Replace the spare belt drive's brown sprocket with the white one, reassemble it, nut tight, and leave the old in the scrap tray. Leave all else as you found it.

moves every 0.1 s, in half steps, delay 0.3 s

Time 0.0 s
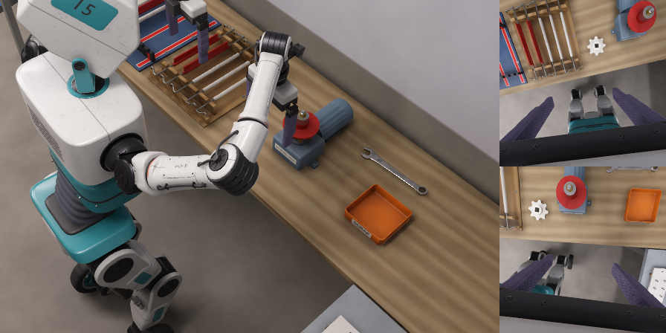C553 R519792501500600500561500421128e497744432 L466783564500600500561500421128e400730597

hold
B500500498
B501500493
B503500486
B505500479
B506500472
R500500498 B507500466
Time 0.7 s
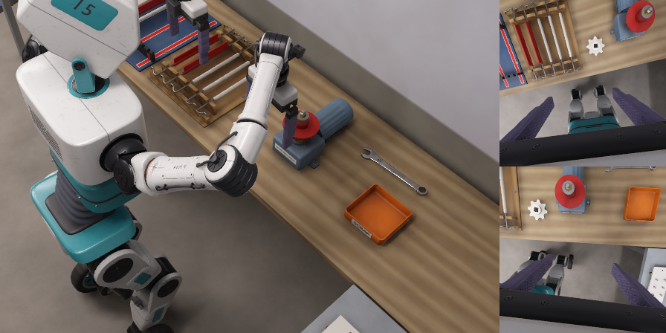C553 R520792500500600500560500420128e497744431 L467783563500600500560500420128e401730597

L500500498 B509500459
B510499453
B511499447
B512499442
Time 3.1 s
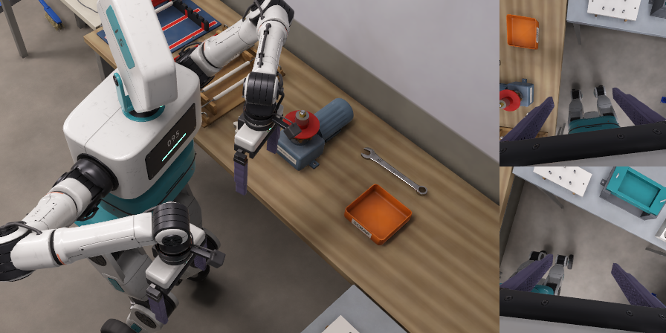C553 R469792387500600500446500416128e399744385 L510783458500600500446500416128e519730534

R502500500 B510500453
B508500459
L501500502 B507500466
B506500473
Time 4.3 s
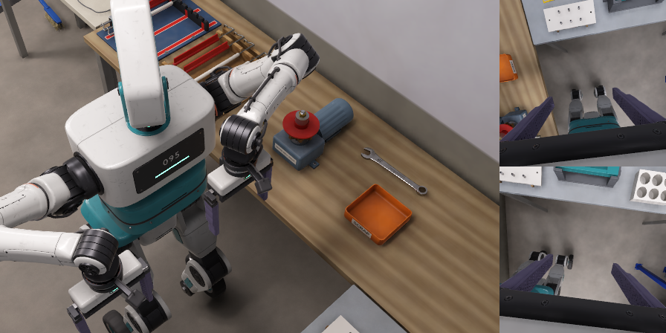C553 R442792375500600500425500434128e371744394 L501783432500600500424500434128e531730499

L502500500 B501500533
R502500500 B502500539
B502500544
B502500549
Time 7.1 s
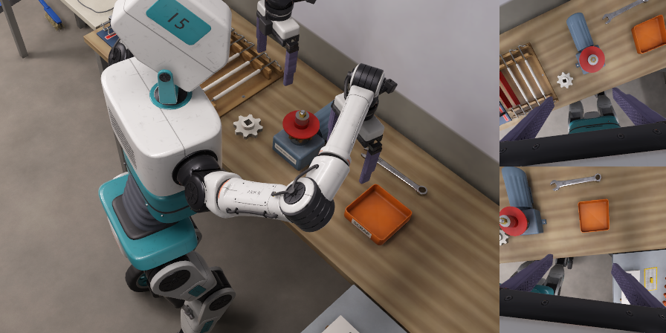C553 R567792479500600500550500413128e533744412 L522783548500600500550500413128e464730590

B502500541
L500500498 B502500536
B501500530
B501500523
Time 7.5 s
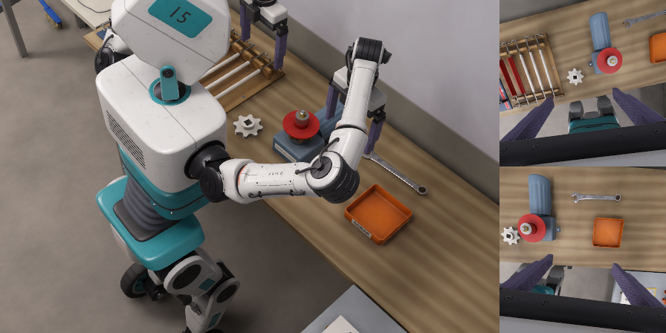C553 R569792499500600500563500422128e547744428 L514783560500600500562500422128e450730593

R499500498 B501500517
L502500499 B501500511
R500500498
hold
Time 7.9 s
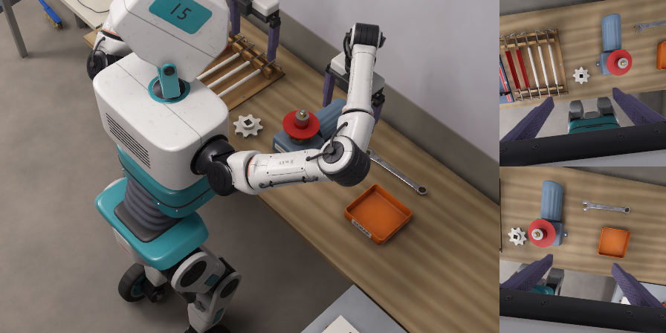C553 R569792510500600500569500428128e554744438 L509783566500600500569500428128e441730593

hold
hold
hold
B500500499
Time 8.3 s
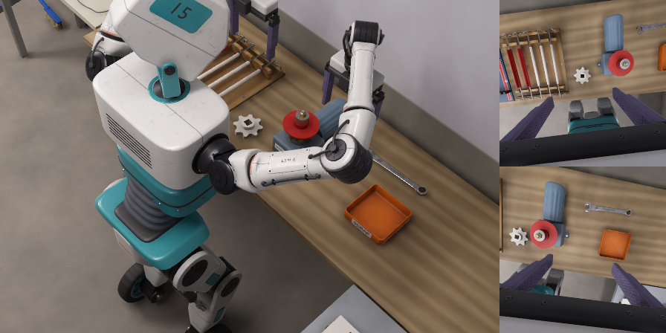C553 R569792511500600500570500429128e555744440 L509783567500600500570500428128e440730593

B500500491
B500500479
B500500474
R500500498 B500500482
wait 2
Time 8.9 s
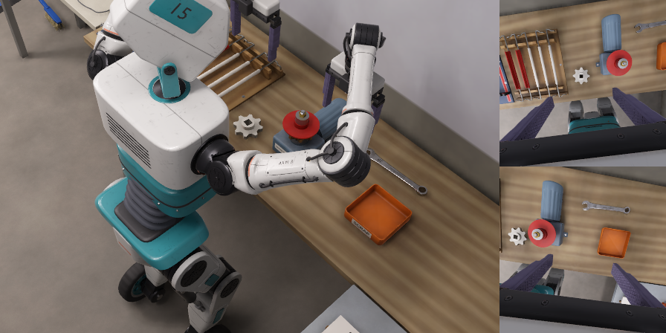C553 R569792508500600500568500426128e553744437 L511783565500600500568500426128e443730593

R500500502
hold
hold
hold
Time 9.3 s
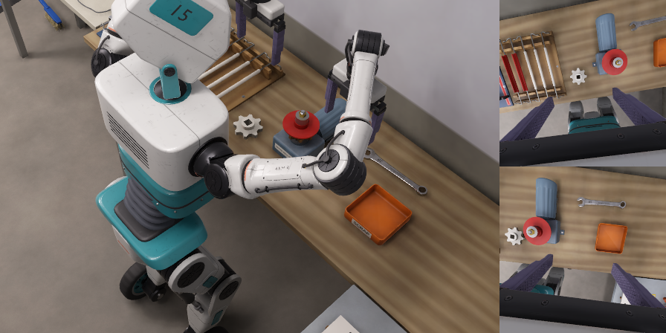C553 R570792503500600500565500424128e551744433 L513783563500600500565500424128e446730593

hold
hold
R505500495500502500500
R511498490502508499500
R516496483502512499500
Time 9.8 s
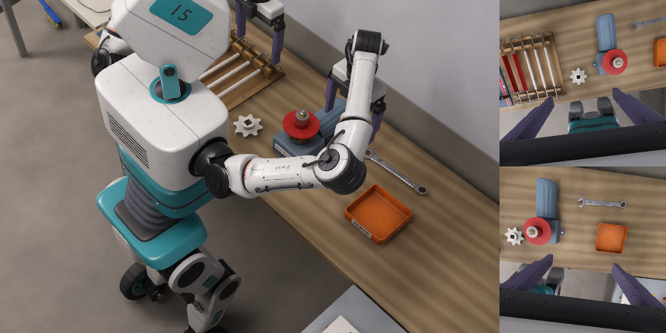C553 R570792504500600500565500424128e551744433 L513783563500600500565500424128e446730593

R522494474504516499500e491504477
R528494468504522499500e486504470
R531496462507526497500e487508468
R537496455507530497500e486514462
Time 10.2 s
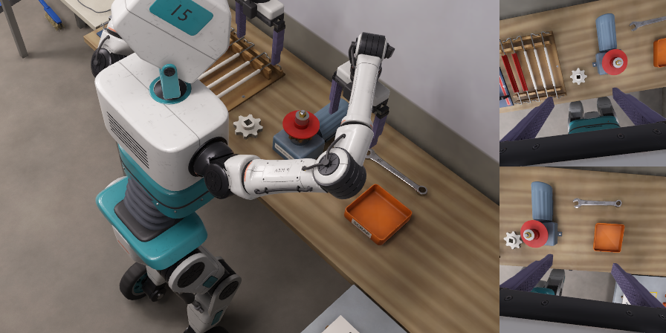C553 R572792501500600501560501420128e551745431 L513783563500600500565500424128e446730593

R539498447508532500500e485518459
R540502442510536502500e485522458
R541508440510538502500e486528456
R539514437511540505500e486534456
